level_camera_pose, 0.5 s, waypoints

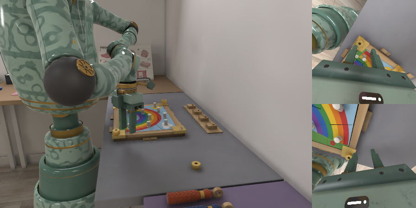R -95 294 707, -2 100 -1, 68 1 -73, 40. L -176 284 1060, -1 100 -1, 84 1 55, 40. Base. Camera 357, 0 29 96, 100 1 0
R476573427498600499568501427040 L456571515499600499584501555040 B500500500

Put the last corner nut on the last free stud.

R506574406498600499596502530040 L467571517499600499488501599040
